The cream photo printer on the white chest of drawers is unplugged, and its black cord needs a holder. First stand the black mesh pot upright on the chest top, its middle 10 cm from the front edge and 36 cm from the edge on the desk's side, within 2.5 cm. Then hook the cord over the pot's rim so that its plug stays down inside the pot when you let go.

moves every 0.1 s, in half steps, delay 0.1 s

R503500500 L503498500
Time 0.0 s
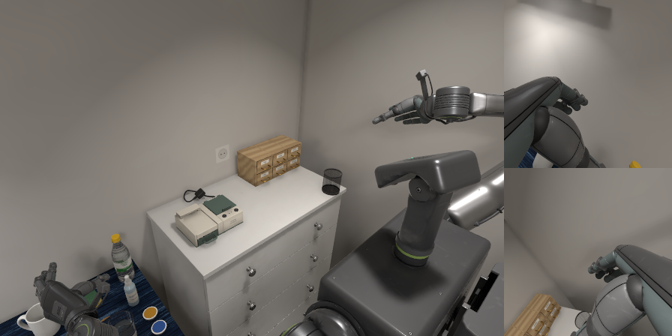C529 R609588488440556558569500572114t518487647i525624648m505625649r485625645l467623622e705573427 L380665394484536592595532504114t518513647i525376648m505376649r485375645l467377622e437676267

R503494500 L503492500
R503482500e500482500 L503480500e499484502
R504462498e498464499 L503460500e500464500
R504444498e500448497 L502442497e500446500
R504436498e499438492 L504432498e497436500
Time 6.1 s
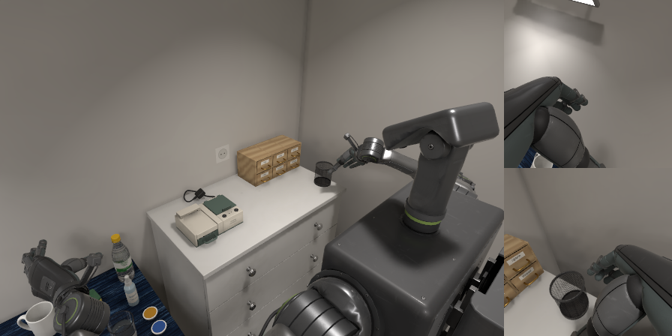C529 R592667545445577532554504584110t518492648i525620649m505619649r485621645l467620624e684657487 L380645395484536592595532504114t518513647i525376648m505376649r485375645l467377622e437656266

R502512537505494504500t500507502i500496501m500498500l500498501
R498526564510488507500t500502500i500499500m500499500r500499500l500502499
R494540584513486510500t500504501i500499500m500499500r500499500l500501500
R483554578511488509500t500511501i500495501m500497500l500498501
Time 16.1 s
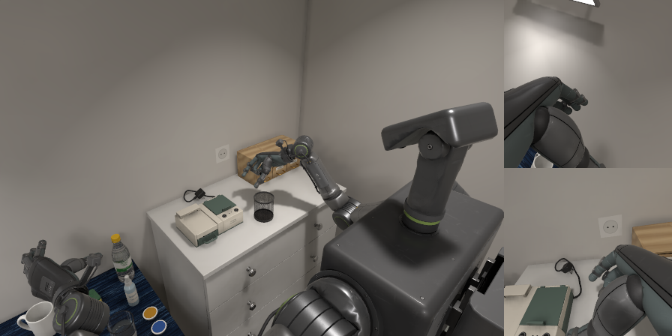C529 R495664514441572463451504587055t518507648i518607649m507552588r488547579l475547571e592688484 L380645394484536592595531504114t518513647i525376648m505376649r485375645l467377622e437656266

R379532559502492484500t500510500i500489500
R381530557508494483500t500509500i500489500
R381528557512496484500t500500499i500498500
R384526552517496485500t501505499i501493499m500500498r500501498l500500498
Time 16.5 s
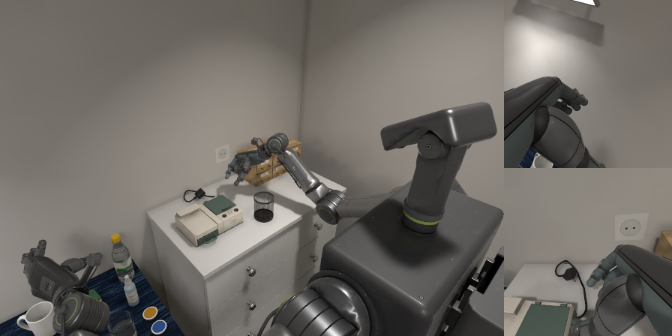C529 R476670524450576459446509584035t518520648i518593649m507552588r488547579l475547571e575677485 L380645395484536592595532504114t518513647i525376648m505376649r485375645l467377622e437656266

R389526549519496485500t500499500i500497500m500500501r500501500l500500499
R398528540524494485500i500499500m500500501l501500500
R409530533527494485500t500504500i500496500m500500499r500500499l501500500
R426528524525494487500t500502500i500499500m500501500r500500501l500500501
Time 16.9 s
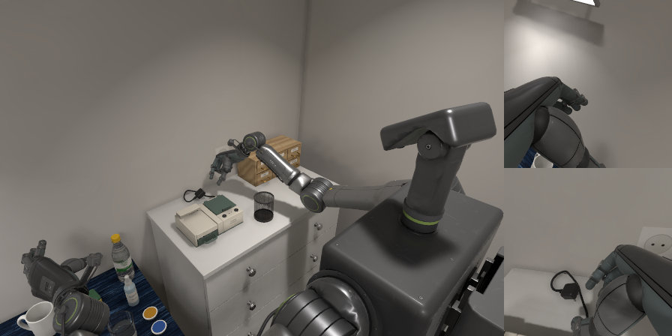C529 R457675532459584464444507582032t518521648i518589649m507552588r488548578l475547570e559662484 L380645394484536592595531504114t518513647i525376648m505376649r485375645l467377622e437655266

R445524516521496489500t500504500i500496500r500499500l499500500
R467514507515498494500t500499500i500501500m500500501r500500501l500500501
hold
hold
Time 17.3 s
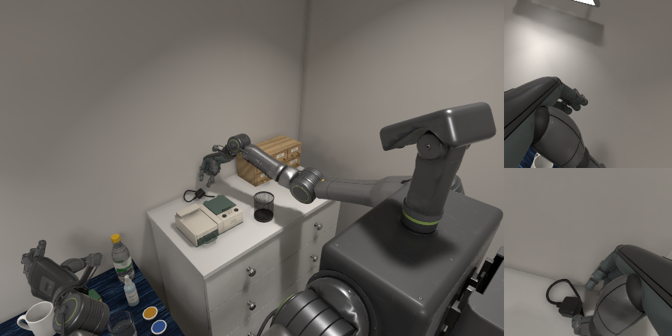C529 R447680536466590473441502581028t518524648i518587649m507552588r488548578l474546571e550651481 L380645394484536592595531504114t518513647i525376648m505376649r485375645l467377622e437655266

hold
hold
R504498498
Lm500501500
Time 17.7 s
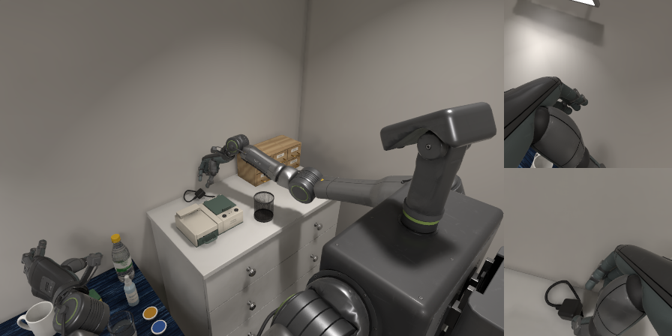C529 R446680536466591475441500581030t518523648i518588649m507552588r488548579l475547571e549651481 L380645395484536592595532504114t518513647i525376648m505376649r485375645l467377622e437655266

Li498500500m500514501r500508501l500501501
Li496500500m500551484r500538497l502521507
Li494500500m502567456r502572468l506557500
Li495500499m503552447r503564443l508573469
Lm502522461r502536445l505551446
